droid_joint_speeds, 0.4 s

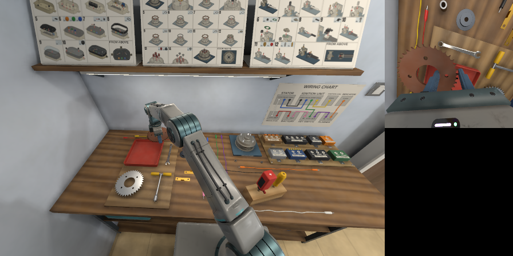R joints -34 58 2 55 -2 67 -75, 617 387 130, 0 -1 -100, -93 -36 1, 46. Torso joints 591. Base. Head 2 41. Camera 8 154 760, 75 3 -66, 4 -100 0

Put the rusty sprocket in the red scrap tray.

[-0.25, 0.33, 0.08, -0.39, -0.08, 0.06, -0.01, 0.67, 0.000, 0.000, 0.000, 0.000, 0.00, 0.00]
